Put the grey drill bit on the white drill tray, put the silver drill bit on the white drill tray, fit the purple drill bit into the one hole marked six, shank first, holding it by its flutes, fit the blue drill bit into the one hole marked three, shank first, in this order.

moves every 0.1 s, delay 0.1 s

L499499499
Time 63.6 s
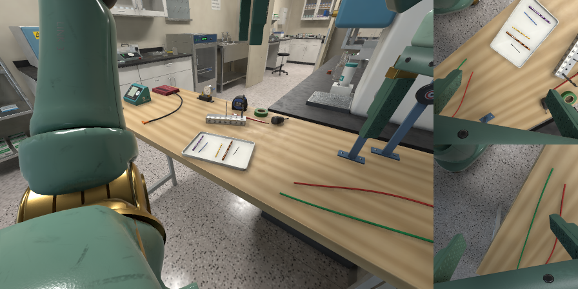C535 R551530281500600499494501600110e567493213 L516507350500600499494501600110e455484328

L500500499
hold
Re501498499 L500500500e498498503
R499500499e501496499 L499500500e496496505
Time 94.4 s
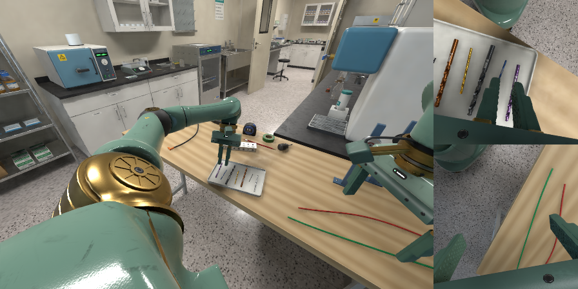C535 R570571291500600499494501600110e584516220 L506614375487590458405500530017e456557355

hold
hold
hold
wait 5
L499503499500500500496
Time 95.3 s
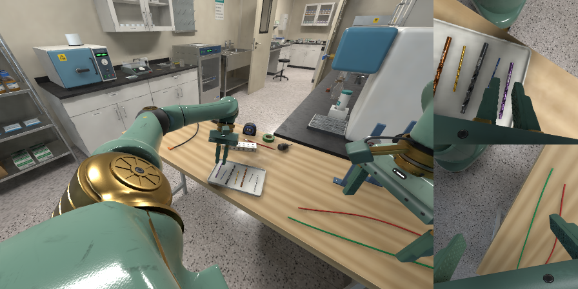C535 R570571291500600499494501600110e584516221 L504614376487590458405500530017e454556355

L498507500
L497513501500500500497e500508498
L496516501500501500500
L497516500
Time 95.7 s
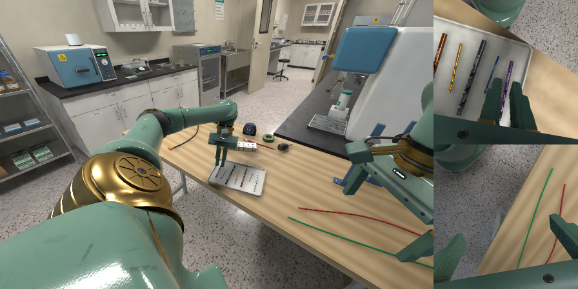C535 R570571291500600499494501600110e584516221 L503618376487589457405500530012e454558355

L498512500
L499509500
L499506500
L500504500
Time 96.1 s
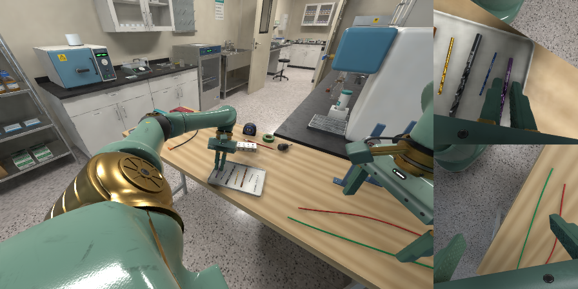C535 R570572291500600499494501600110e584516221 L503623377486589457405500531012e455560354

L500502500
hold
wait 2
L500499499500500500497
hold
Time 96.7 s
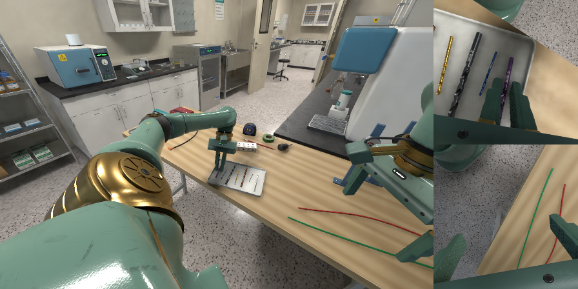C535 R570572291500600499494501600110e584516221 L503624377486589457405500531008e455561354

L500499500500500500497
hold
hold
hold
L499496499
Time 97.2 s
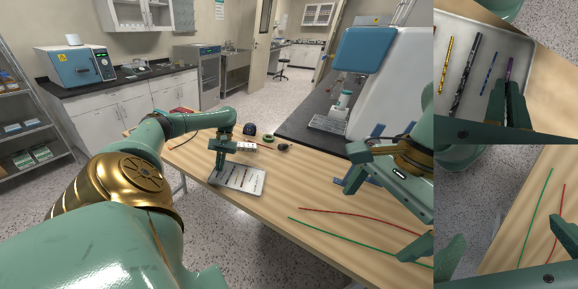C535 R570571291500600499494501600110e584516221 L503624377486589457405500531005e455561354

L500492500501500500506
L501486501502500499500
L503483503503500498500
L506485508508501496500
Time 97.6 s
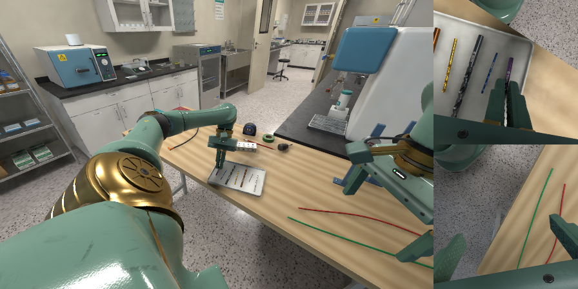C535 R570571291500600499494501600110e584516221 L503619377487591460405500531005e454558355

L510489514513502494500
L512492517516502493500
L513493518518501492500
L513493518518501492500
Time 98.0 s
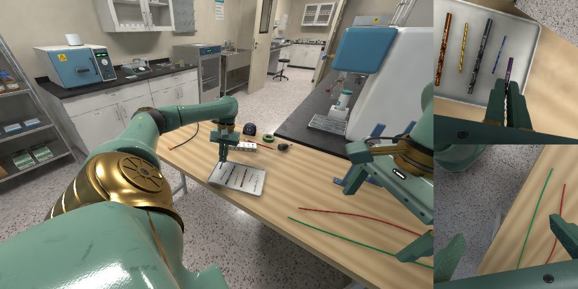C535 R570572291500600499494501600110e584516221 L508615383494597477406502533005e451556354

L513492518518502492500
L513493518518502492500
L514493519519502492500
L514493519519502492500
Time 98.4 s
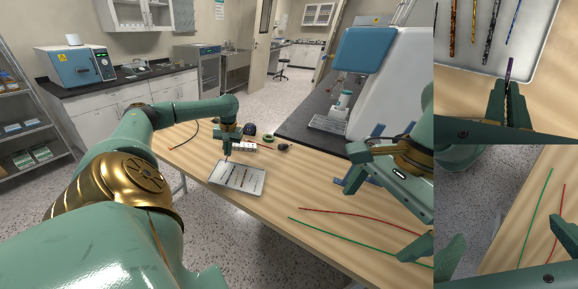C535 R570572291500600499494501600110e584516221 L513613391505600504407504536005e447553354

L513494518518502492500
L513494518518501492500
L513495518518501492500
L513495518518502492500
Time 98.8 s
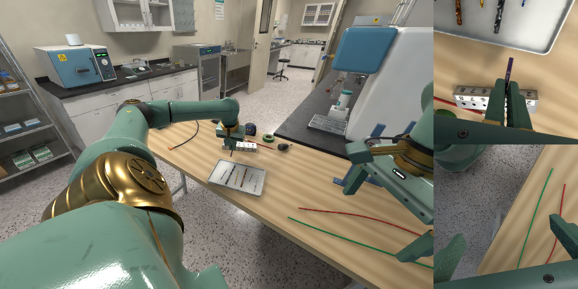C535 R570572291500600499494501600110e584516221 L520610400518593532408504540005e444550353

L513496518519502491500
L513497518519502491500
L513498518518501492500
L513497518518501492500
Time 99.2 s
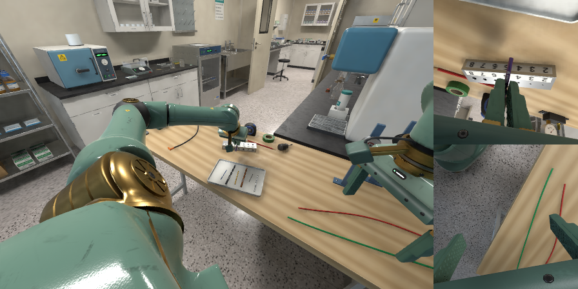C535 R570571291500600499494501600110e584516221 L525609407528581552410504543005e443549353

L513497518519502492500
L513497517519502492500
L513498516518501492500
L510498514516501493500
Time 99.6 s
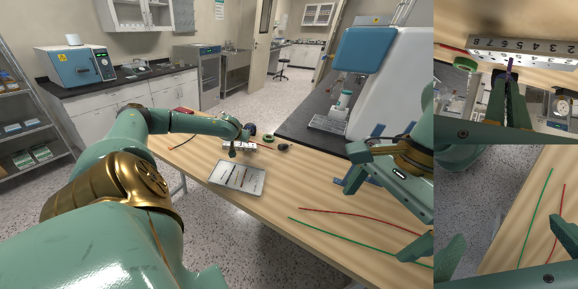C535 R570571291500600499494501600110e584516221 L531607415539558572411502547005e444554353

L508499512513501494500
L505501507508501496500
L502502503504500498500
L500502501
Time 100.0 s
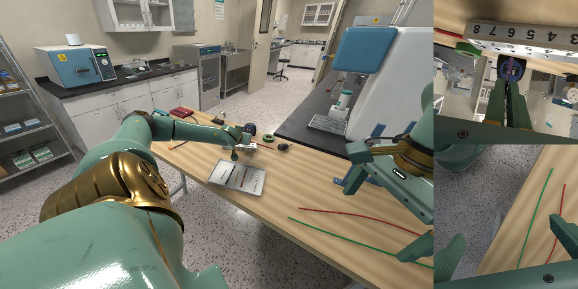C535 R570571291500600499494501600110e584516220 L534607419543546578412501548005e446558352

hold
hold
hold
L500502499501500500500
L500503499
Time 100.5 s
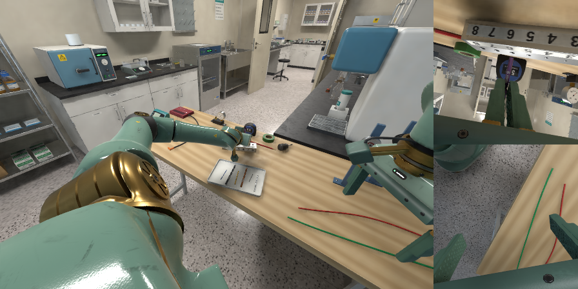C535 R570572291500600499494501600110e584516221 L534608419543545578412501548005e446559352

L500504499
L500503500
L499503500
L499502500
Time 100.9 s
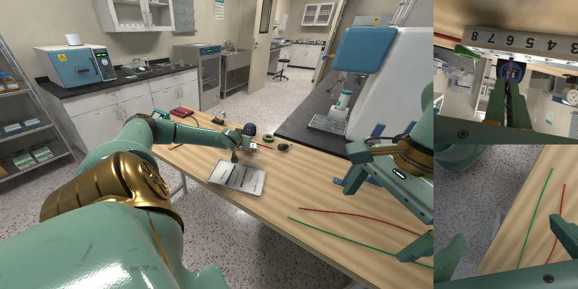C535 R570572291500600499494501600110e584516221 L534610419543545579412500548005e446560352

L500502499
L500502499
hold
hold
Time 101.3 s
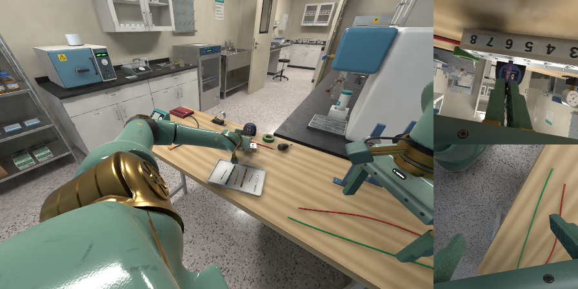C535 R570572291500600499494501600110e584516221 L534611419543545579412500548005e446561352

hold
L500500499
L500501499
L499503499
L499505500
L500506500
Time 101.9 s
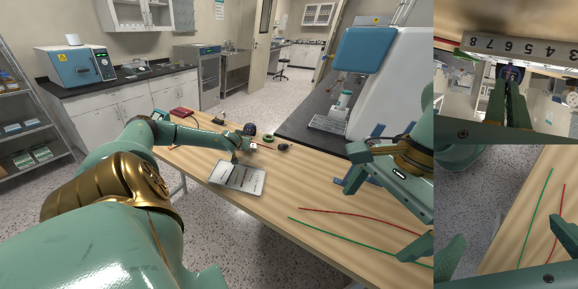C535 R570572291500600499494501600110e584516221 L534612419543545579412500548005e447561352

L500508499
L500507499
L499505499
L499503499
